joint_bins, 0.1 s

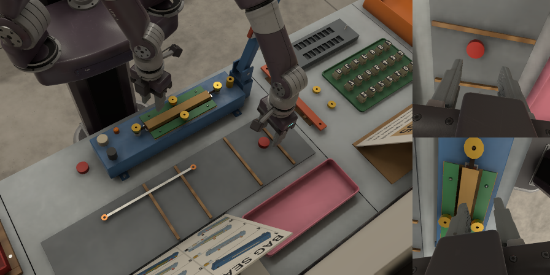R joints -41 15 22 117 -2 27 109, 300 15 124, 0 -2 -100, -92 -39 0, 36. L joints 7 44 17 76 0 44 83, 534 243 81, -1 0 -100, 100 0 -1, 52. Torso joints 679. Base. Camera 868 -244 973, -40 32 -86, 56 83 5

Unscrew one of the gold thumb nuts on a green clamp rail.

121 135 127 119 129 132 175 97 128 129 128 127 128 129 128 140 128 128 128 128
